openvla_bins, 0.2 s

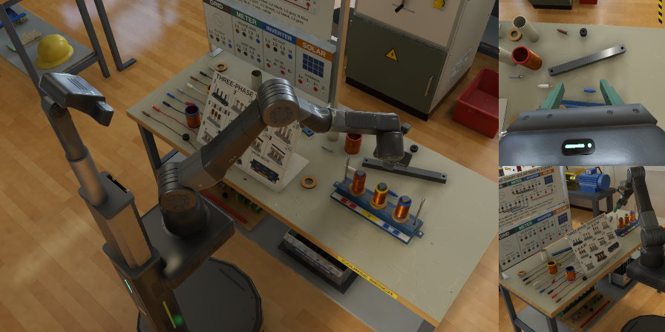R 484 -17 1622, 33 17 93, 85 38 -37, 69. Base. Camera 1437, -5 -63 -77

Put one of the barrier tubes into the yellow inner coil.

123 103 154 127 120 118 161 128 128 128
